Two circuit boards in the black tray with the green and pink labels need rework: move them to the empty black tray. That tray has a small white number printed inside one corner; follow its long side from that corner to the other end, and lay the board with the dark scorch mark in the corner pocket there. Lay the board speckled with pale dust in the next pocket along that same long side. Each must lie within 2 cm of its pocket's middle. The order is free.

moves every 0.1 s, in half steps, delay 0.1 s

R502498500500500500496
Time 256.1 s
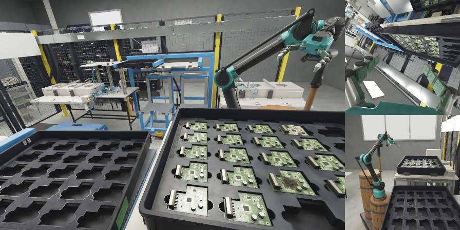C526 R616527404422542454558524422116

R496500494496502496500
R488504484492504490490
R481510470486506484500
R475512459480508478483
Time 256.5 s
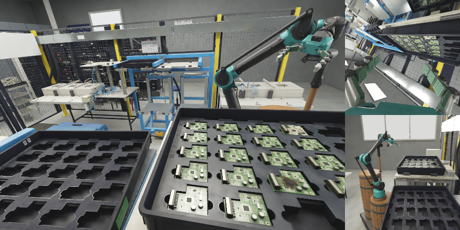C526 R614528402423545454558518420116

R469514453477508472500
R467514451477508470476
R467514453477510472500
R469514451477510472472
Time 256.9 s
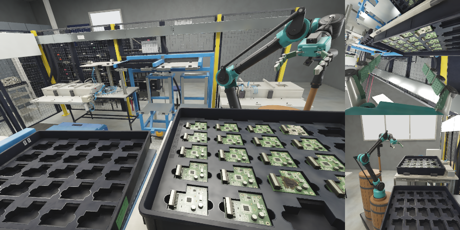C526 R607531392430552452553493415108

R469514451475510471500
R469514451477512470489
R469514453477512470500
R469514451477512472491
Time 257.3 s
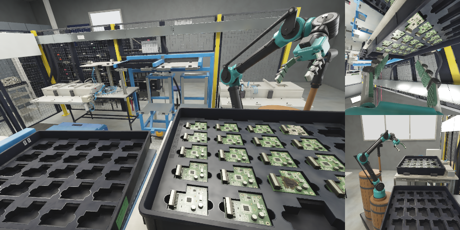C526 R600535381437558449541469414077

R469514453479514472500
R469514453479514470491
R469512453479514470500
R469512455481516470491
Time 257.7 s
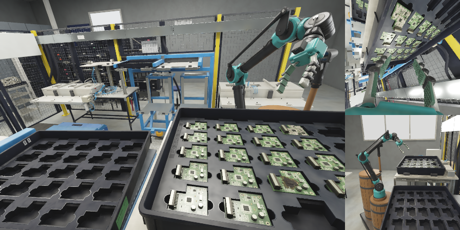C526 R593538371445563445523449417063

R471512455481518470500
R471512455483518470491
R471512457483518472500
R471510457483518472491
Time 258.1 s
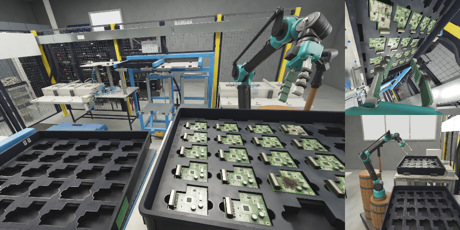C526 R586541361452568444499436423049

R473508459485518470500
R473508457485520470492
R473510457485520470500
R473508459487520472495
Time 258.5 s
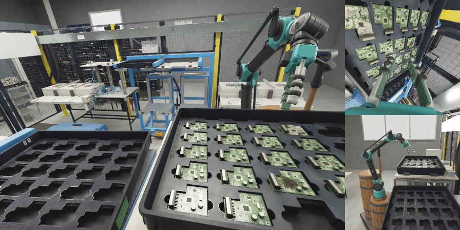C526 R580544352460571442474430433036

R473508461489522472500
R473508461489522470497
R473510461487522470500
R473510463489522472500
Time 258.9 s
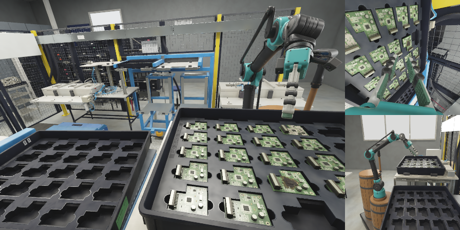C526 R574546343467574441448434446028

R475510463489522472500
R475510463489524472500
R475510465491524472500
R477510466493524472500
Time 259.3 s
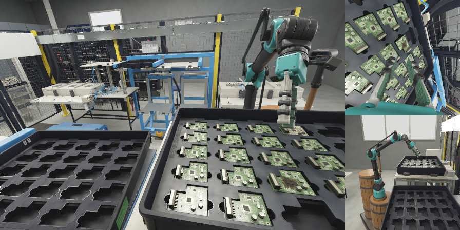C526 R568549335473575440427443462028

R477510466493524470500
R477512466491524470500
R477512468493526472500
R477510468493526474500
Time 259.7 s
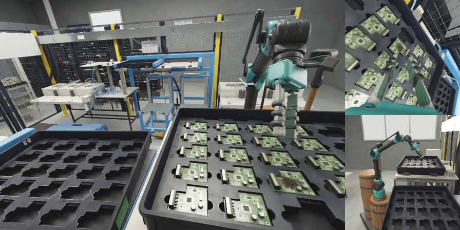C526 R563551327479577440411460479028

R479510468493526472500
R479510470493524472500
R479510470495524472500
R479510472495526474500
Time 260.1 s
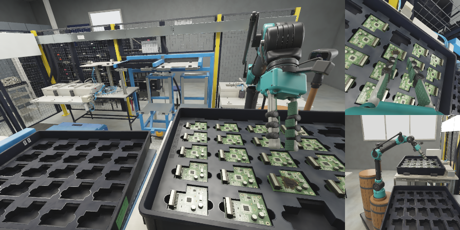C526 R558554320484578440402479499028

R481510474495524476500
R484508478496520480500
R486506482496514484500
R492502488496510488500
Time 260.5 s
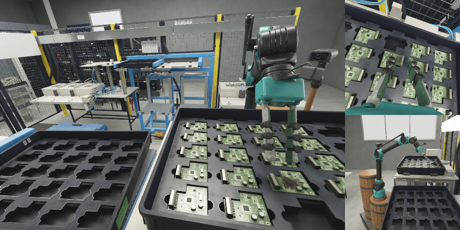C526 R554557314487579440401496515028

R494500494498508492500
hold
hold
hold
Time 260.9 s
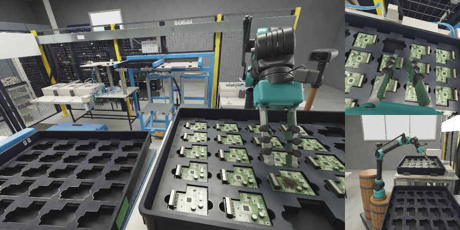C526 R553557313489579440402501520028

hold
R502496502
R502494504
hold
R502496504
hold
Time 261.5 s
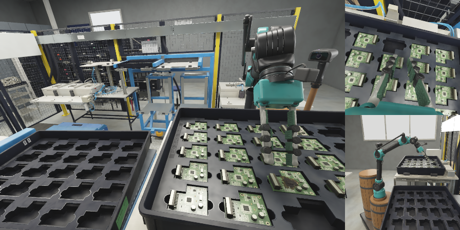C526 R553557313488579440402501520028

hold
R500510498
R498524494500498500500
R498532492
R498532494
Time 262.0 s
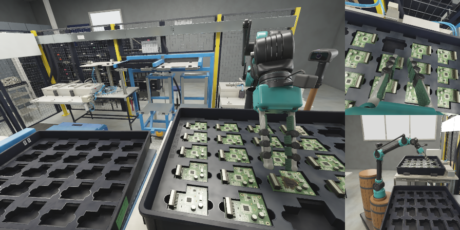C526 R553561312489579440402501519028

R500528498
R500522502
R502516502
R502510502
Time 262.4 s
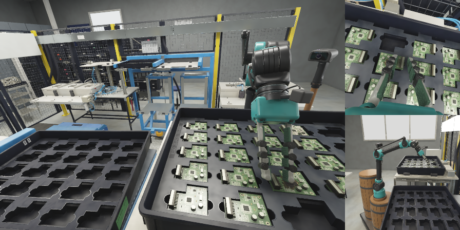C526 R552567311489579440402501519028

hold
hold
R500496502500500500471
hold
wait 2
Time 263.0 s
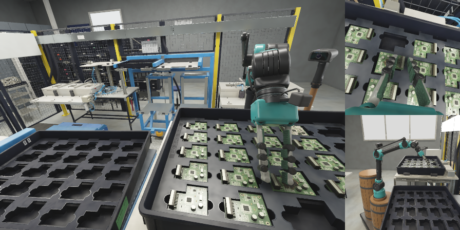C526 R552568311489579440402501519028

hold
hold
hold
hold
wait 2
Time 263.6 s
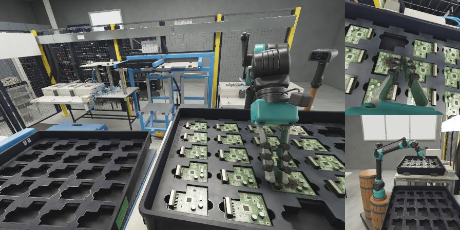C526 R552568311489579440402501519010

hold
hold
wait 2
R502478502
R498458504
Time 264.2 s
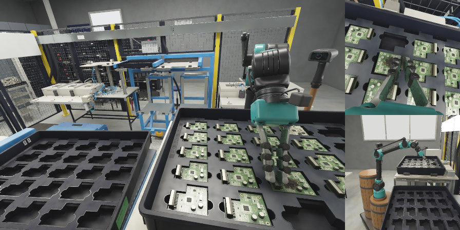C526 R552568311489579440402501519009

R480442518
R455438533
R433452549498498500500
R419472558
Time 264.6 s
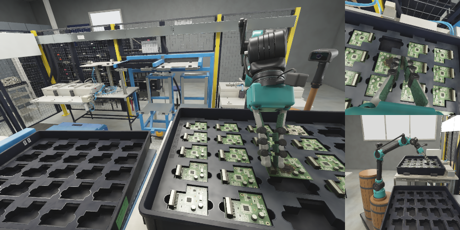C526 R548557314489579440402501519009

R413486564498498500500
R413490566500498502500
R413490564
R413490564502498502500
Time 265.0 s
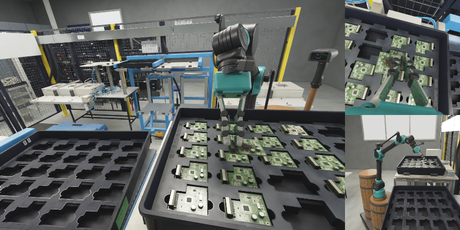C526 R530553327491578439401501517009

R413492564
R413492564500498500500
R413492564
R413494564
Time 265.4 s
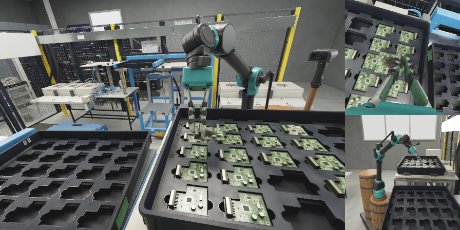C526 R511552341492579439401501515009

R413494564500498502500
R413496562
R413496562
R413498562502498502500
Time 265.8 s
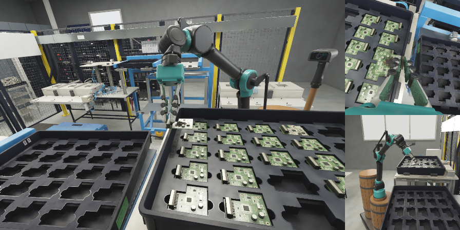C526 R492551354492578438401501514009

R413506562
R417516562500498500500
R421530560
R423544556500498500500
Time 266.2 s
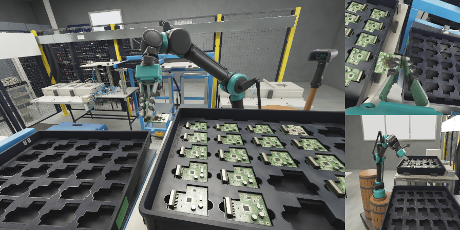C526 R473553368493578438401501512009

R427552552
R429556551
R431560551502498502500
R433562551
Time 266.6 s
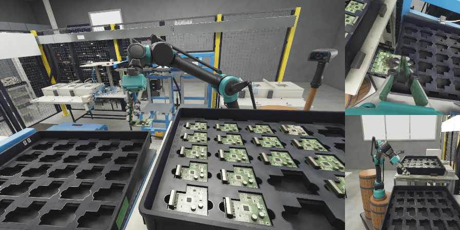C526 R456564379494578438401501511009

R441568543
R453574533
R472572519
R488564510
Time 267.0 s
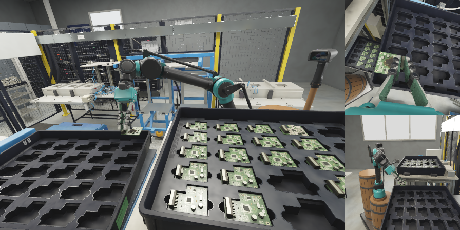C526 R443579389494578438400500510009

R498550502
R500534500
R502516500500498500500
hold
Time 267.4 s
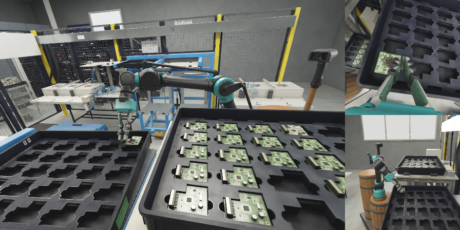C526 R441591390494578438401500510009

hold
hold
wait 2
R504496498
R506496496
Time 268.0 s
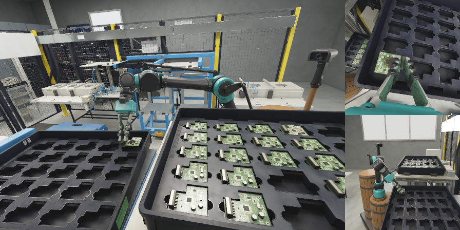C526 R441592390494578438400500509009

hold
hold
hold
R502504500
R502514500
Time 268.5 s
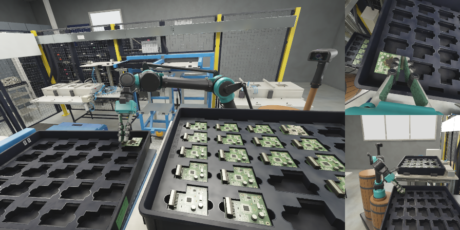C526 R441592389494578438400500509009

R502516498
R502514498
R504512498
R504512500
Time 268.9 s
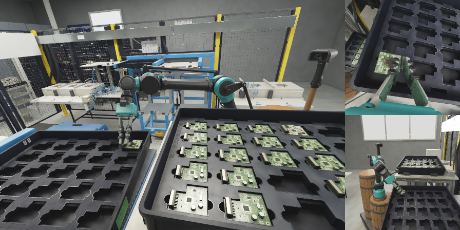C526 R441596389494578438400500509009

R502510500
R502508500502500500500
R502506500
R504504500
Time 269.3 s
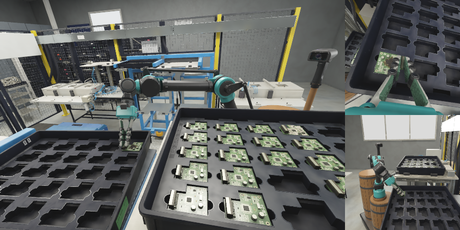C526 R441599389494578438400500509009

R504504500
R502502500
hold
hold
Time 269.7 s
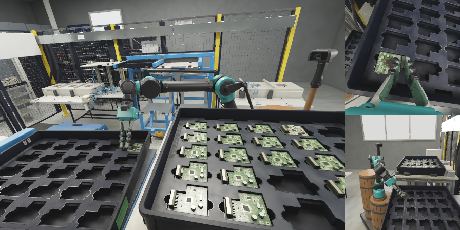C526 R441600389494579438400500509009

R504496500
hold
R504496498500500500515
R502496498500500500511
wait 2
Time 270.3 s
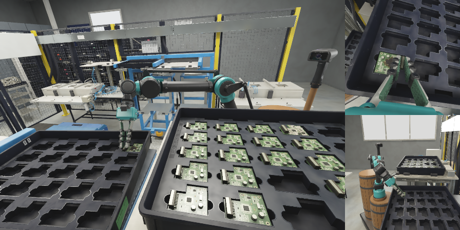C526 R441600389495579438400500509015

R504498500
hold
hold
hold
R504474500
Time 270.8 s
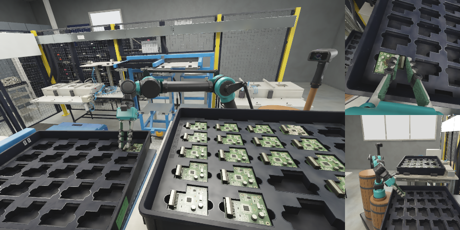C526 R441600389494579438400500509021

R506448500
R512420498
R518404496
R532396495
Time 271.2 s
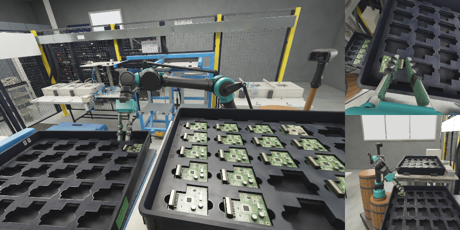C526 R442588389495579439400500509021

R548400491498502502503
R566408487
R580418486498502502505
R586424484
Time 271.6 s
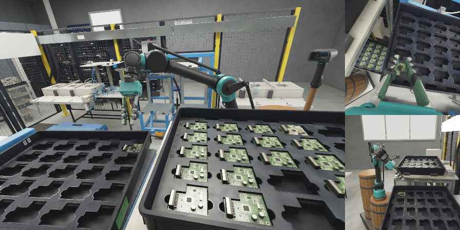C526 R453569387493579439401500510021

R590430484500500500504
R594440482500502500500
R600448484
R606462482
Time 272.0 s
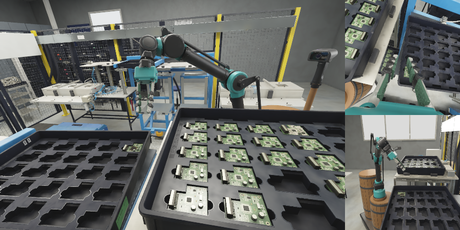C526 R472555384492579439401499511027

R606476482
R610488482500502502500
R610492482
R610494482
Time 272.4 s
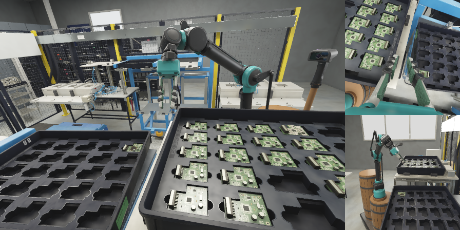C526 R495551380491579439401498513027

R610496482500502500500
R610494482
R610494482
R608494484500500500500
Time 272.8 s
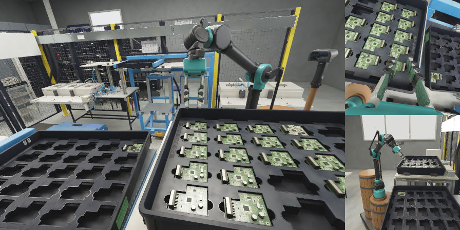C526 R518550376489579439401497514027

R610492484500502500500
R610492482
R610494482
R610494482500502500500
